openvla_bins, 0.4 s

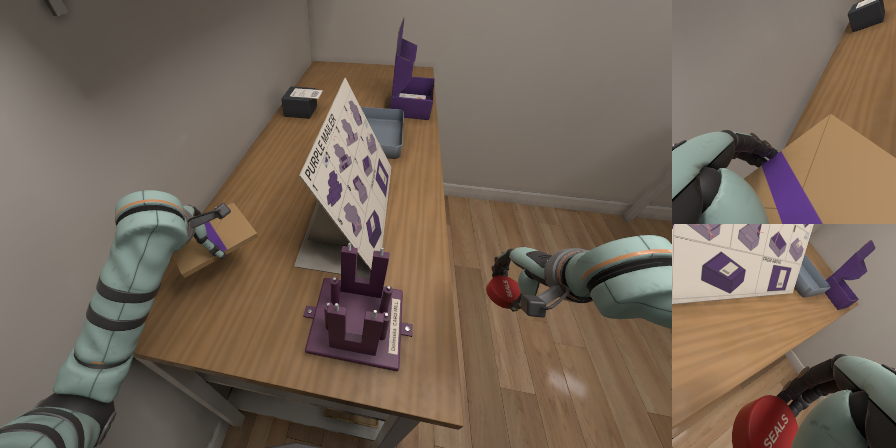R 283 107 483, 1 69 72, -2 -72 69, 46, tips 12 10 105, 18 69 105, 4 68 105. L -251 24 579, 21 51 84, 61 60 -52, 81, tips 15 23 96, 18 -98 99, 3 -98 101. Base. Head 9 40. Camera 1392, -1 -69 -73

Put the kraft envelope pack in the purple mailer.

129 129 126 129 128 128 98 128 128 128 128 128 128 128 128 128 129 129 125 129 128 128 255 127 128 128 128 128 128 128 128 128 67 82 146 128 128
